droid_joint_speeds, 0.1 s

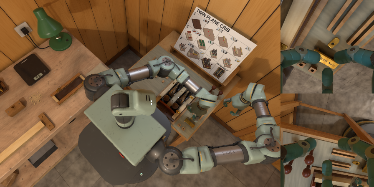R joints 96 44 -109 83 -110 91 26, 559 -312 146, 0 0 -100, -96 26 0, 39, tips 0 -28 146, 24 14 147, -24 14 146. L joints 77 -14 -96 74 -131 102 33, 406 -177 75, -3 1 -100, 91 -42 -4, 24, tips 0 20 132, 17 -10 132, -18 -10 133. Torso joints 431. Base. Camera -53 -159 1153, 28 27 -92, 70 -72 0

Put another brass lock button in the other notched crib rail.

[0.00, 0.00, 0.00, 0.00, 0.00, 0.00, 0.01, 0.72, 0.000, 0.000, 0.000, 0.000, 0.000, 0.000, 0.000, 0.000, 0.000, -0.31, -0.10, 0.07, -0.31, -0.37, -0.03, 0.33, 0.83, 0.000, 0.000, 0.000, 0.000, 0.000, 0.000, 0.000, 0.000, 0.000, 0.001, 0.000, 0.000, 0.00]
